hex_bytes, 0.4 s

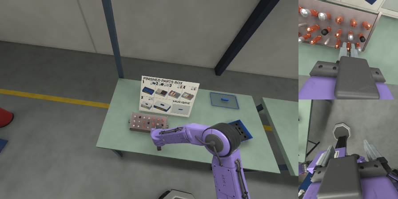R 813 354 -385, 0 100 0, 56 0 -83, 94. L 104 866 285, 6 86 50, 99 0 -12, 13. Base. Camera 1795, 5 85 52, 100 -5 0

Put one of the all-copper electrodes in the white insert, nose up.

8008008008008008000008CC8C45058177837A2FFF800800800
